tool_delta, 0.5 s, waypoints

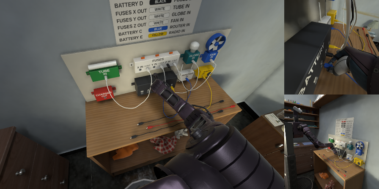R 128 641 556, -26 84 48, 97 21 15, 0, tips 11 30 104, 14 48 106, 6 38 55, -8 36 48, -18 35 44. Base. Head -37 50. Camera 1499, 0 77 64, 100 0 0

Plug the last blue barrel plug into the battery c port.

R509494505493500510500t506534481i507465478m500500499r499500499l500500499 B500500500
